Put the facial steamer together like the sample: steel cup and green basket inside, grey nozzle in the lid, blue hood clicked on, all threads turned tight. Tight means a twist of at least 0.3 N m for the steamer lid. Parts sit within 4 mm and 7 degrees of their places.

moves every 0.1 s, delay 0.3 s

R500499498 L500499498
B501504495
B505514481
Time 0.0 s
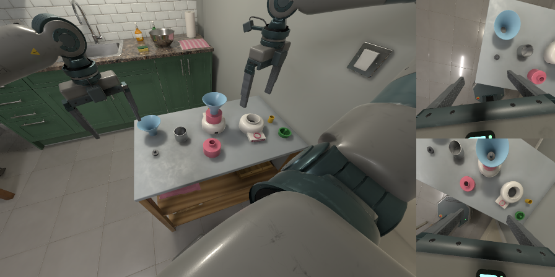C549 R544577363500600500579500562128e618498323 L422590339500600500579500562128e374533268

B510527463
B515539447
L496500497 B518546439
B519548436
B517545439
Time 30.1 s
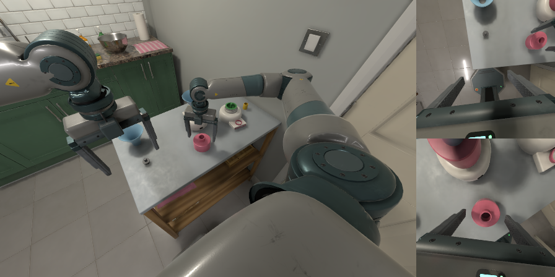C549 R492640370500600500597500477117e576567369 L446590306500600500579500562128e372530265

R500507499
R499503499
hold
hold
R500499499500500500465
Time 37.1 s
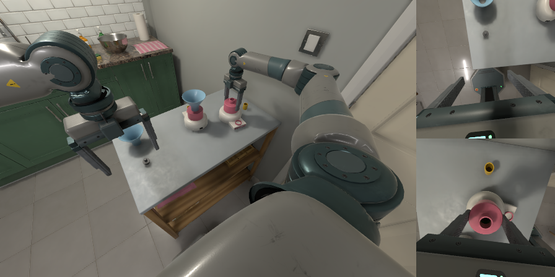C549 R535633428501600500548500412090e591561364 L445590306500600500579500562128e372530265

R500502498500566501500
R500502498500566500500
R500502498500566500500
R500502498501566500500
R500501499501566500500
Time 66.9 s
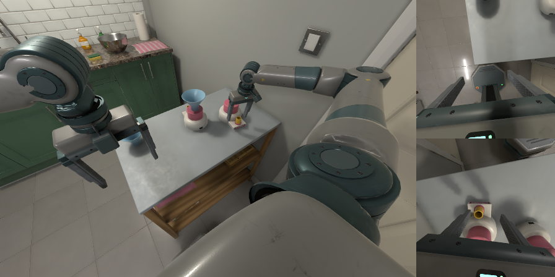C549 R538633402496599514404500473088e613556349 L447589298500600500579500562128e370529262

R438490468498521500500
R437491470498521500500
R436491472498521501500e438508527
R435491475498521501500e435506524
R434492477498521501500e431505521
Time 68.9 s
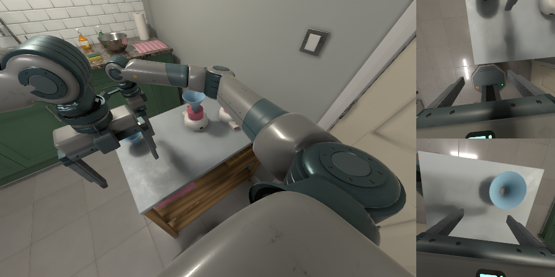C549 R424621373503600500446501584128e507564367 L447589298500600500579500562128e371529263

R490512504
R498508502
R501504501
hold
hold
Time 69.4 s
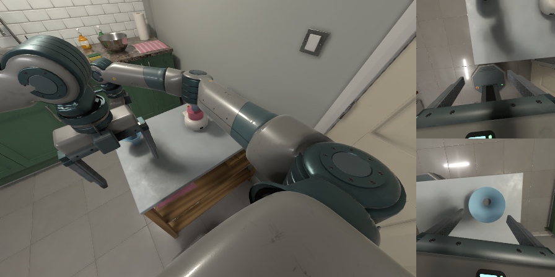C549 R408626376501600499462501593128e491564360 L447589298500600500579500562128e371529263

hold
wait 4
R502499499
hold
hold
hold
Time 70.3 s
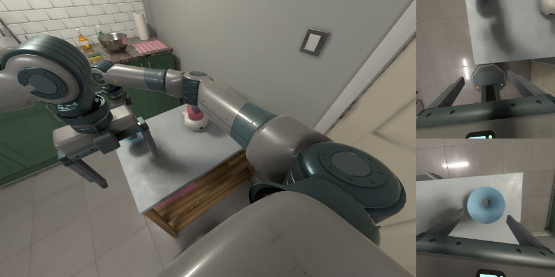C549 R408627377500600500462500592128e491565360 L447589298500600500579500562128e371529263

R501506499
R501512498
R500518498
R498519497
R495517497
R491513495
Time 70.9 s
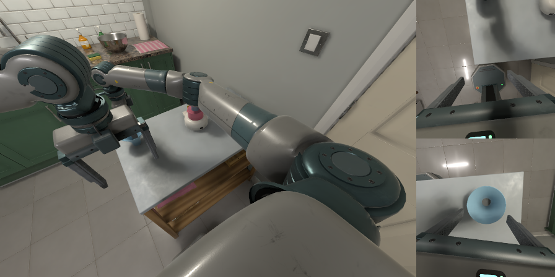C549 R408629377500600500462500592128e492566360 L447589298500600500579500562128e371529263

R490509494
R490505494
R492502495
R494499497
hold
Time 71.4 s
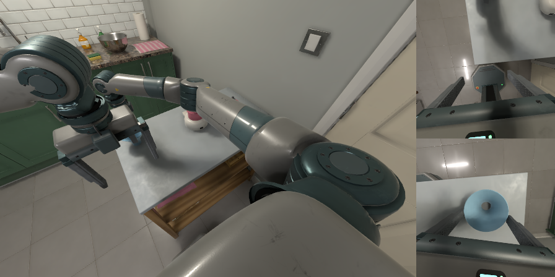C549 R405636376500600500462500592128e489569357 L447589298500600500579500562128e371529263

R499498498
hold
R501499499500500500484
hold
hold
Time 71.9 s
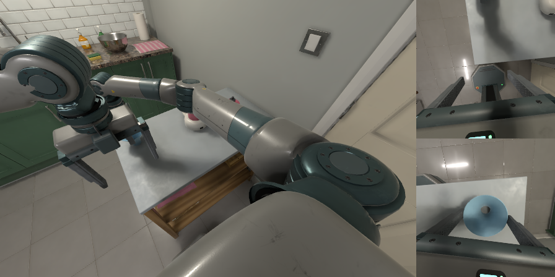C549 R403637374500600500462500592128e486569356 L447589298500600500579500562128e371529263

hold
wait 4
R501489499
R502478499
R503463500500500501500
R506453500
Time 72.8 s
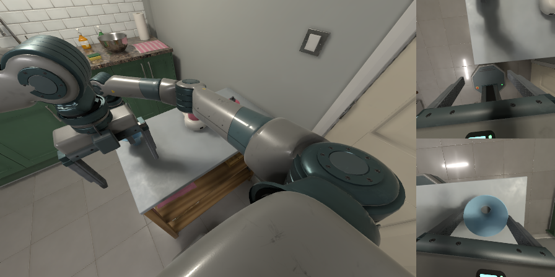C549 R403637375500600500462500592122e486569356 L447589298500600500579500562128e371529263

R511444503500500502500
R517440505
R525441509499500502500
R531444511
R538449514498500501500
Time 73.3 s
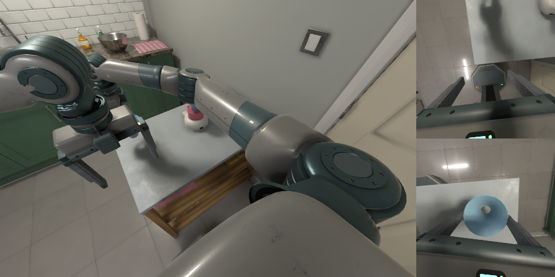C549 R405619375498600500462499592122e489562359 L447589298500600500579500562128e371529263

R543454516e537475516
R548460518499500501500e544475517
R552466519499500501500e548473517
R555472520499500501500e551475515
R556475522499500501500
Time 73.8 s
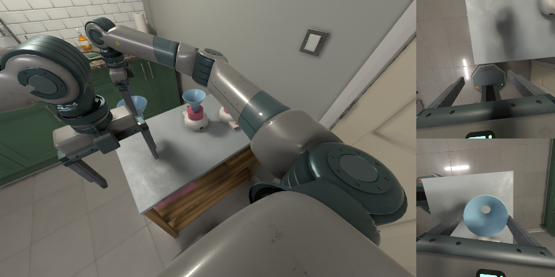C549 R420597381496600499462500592122e502551366 L447589298500600500579500562128e371529263

R558481522499500501500e552485510
R558483522e553487507
R559486522499500501500e553490505
R559489522499500501500e551496503
R560492522499500502500e549500502
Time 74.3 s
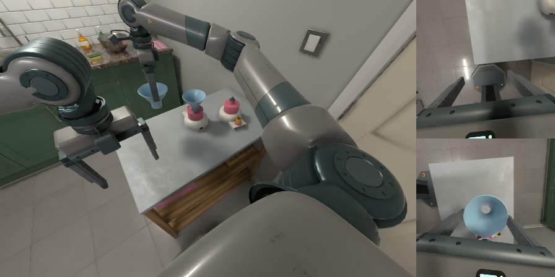C549 R443586391494600498462500592122e525541373 L447590298500600500579500562128e371529263

R560493522
R560495523
R560496523500500501500
R559498522499501501500
R559500522
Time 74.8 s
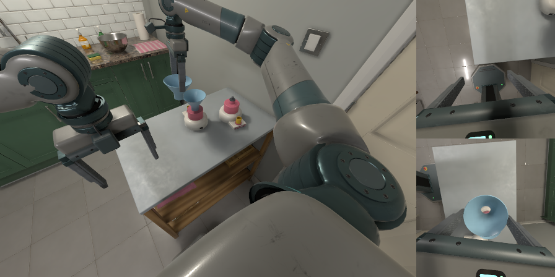C549 R469582401491600496462500592122e549538374 L447589298500600500579500562128e371529262

R559502522499500501500
R560503523500500501500
R560504522500500501500
R560506522500500501500
R559508522500500501500
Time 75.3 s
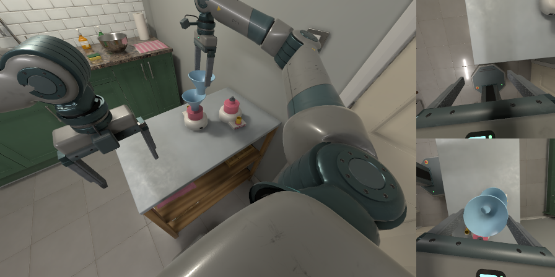C549 R495582412489599495462501593122e569541371 L447589298500600500579500562128e370529262

R558510522500500501500
R557513522500500501500
R554516520500500501500
R545520517500500501500
R534522512500500501500
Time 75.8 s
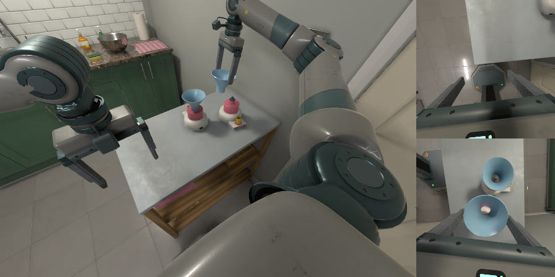C549 R521586422487599494462500592122e584544366 L447589298500600500579500562128e370529262

R520520507
R509516502
hold
R500503498
hold
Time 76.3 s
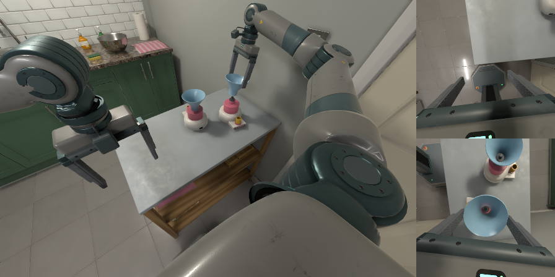C549 R537595429485599494462500592122e592548363 L447589298500600500579500562128e370529262

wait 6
R499498498
hold
hold
R500503498
R501509499e499500500
R501514499
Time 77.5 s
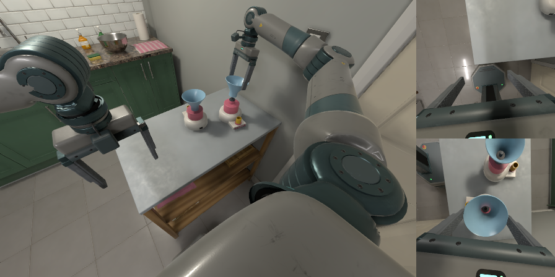C549 R537597429486599494462500592122e593548363 L447589298500600500579500562128e370529262

R501515499
R500513498
R499509498
R498503497
R496501497
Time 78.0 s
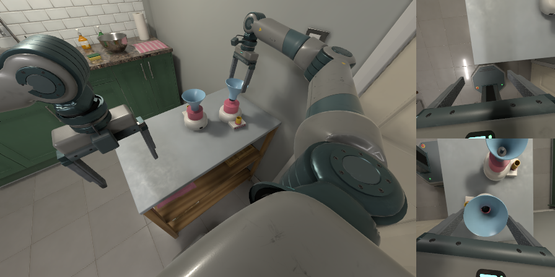C549 R538602429486599494462500592122e594549362 L447589298500600500579500562128e370529262

R496501497501500499500
R495503497501500497500
R493504496503500492500
R492504495505500487500
R493502496505500489500
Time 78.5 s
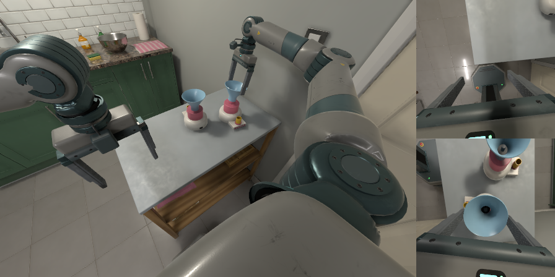C549 R537604428487599495462500592122e594550362 L447589298500600500579500562128e370529262

R497499497503500494500
hold
hold
hold
hold
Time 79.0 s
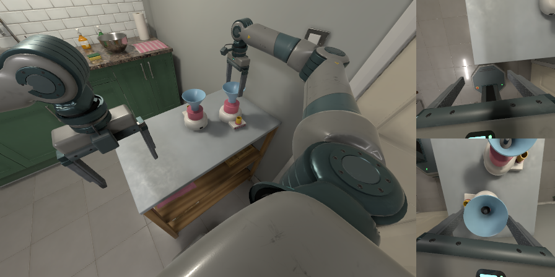C549 R535606428500600500462501593122e591549364 L447589298500600500579500562128e370529262

hold
R499503498
R500508498
R500512498
R500513499
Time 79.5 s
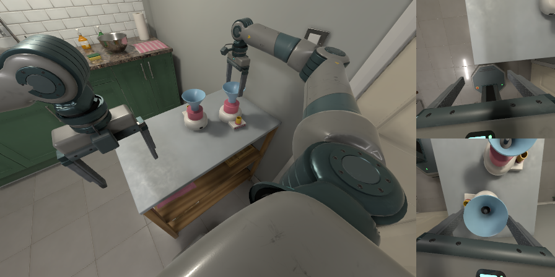C549 R535606428500600500462500593122e591549364 L447589298500600500579500562128e370529262

R500511498
R500514498
R500515499
R500516499
R500516499
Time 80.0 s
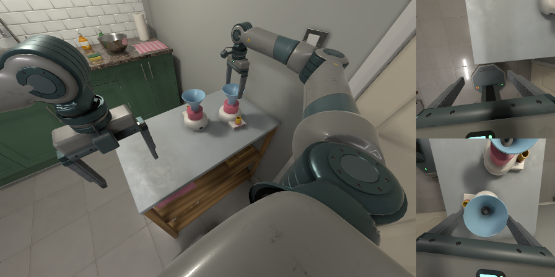C549 R535609428500600500462500593122e591551365 L447589298500600500579500562128e370529263

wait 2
R500510499
R500504498
R500500498
R499496498
R499495498
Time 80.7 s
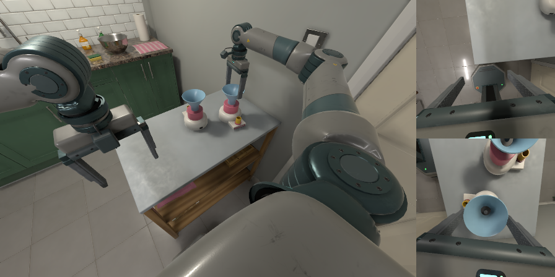C549 R535609429500600500462500593121e590551365 L447589298500600500579500562128e370529264

hold
hold
R499495498501500499510
hold
hold
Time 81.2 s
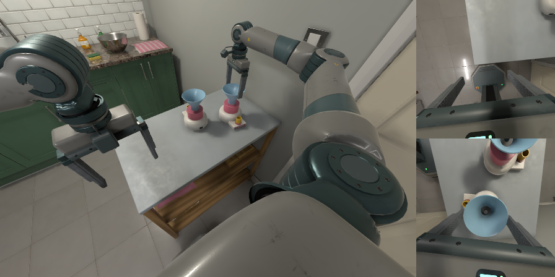C549 R535609427500600499462500593121e591550364 L447589298500600500579500562128e370529262

hold
hold
hold
hold
hold
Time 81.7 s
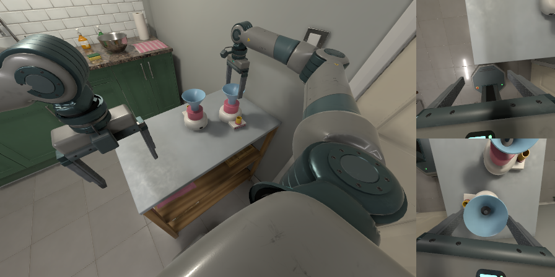C549 R535609427500600500462500592121e591550363 L447589297500600500579500562128e370529262

hold
hold
R500498498
R500489498
R501479496
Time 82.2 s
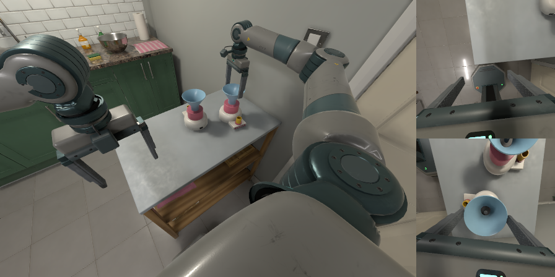C549 R535608428500600500462500593128e591550364 L447589298500600500579500562128e370529262

R508471488
R518470478
R528475467
R535483460
R538491456
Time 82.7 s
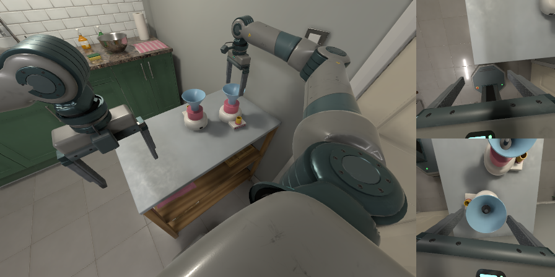C549 R535603426501600500462500593128e592549363 L447589298500600500579500562128e370529262

R538496455
R538500454
R537503455
R537509455
R536514457
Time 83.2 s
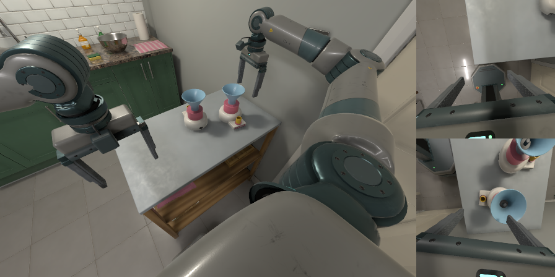C549 R549596411500600501462499593128e609548353 L447589298500600500579500562128e370529262

R530521464
R522524473
R512523483
R506517491
R502509496
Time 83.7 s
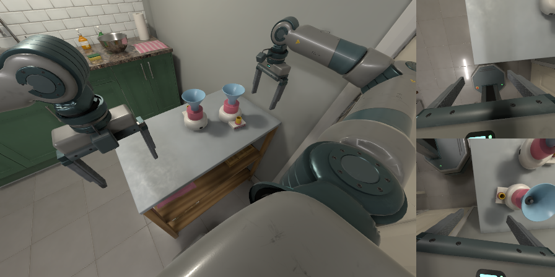C549 R565601393500600501462499593128e626550336 L447589298500600500579500562128e370529262

R501503498
hold
hold
hold
hold
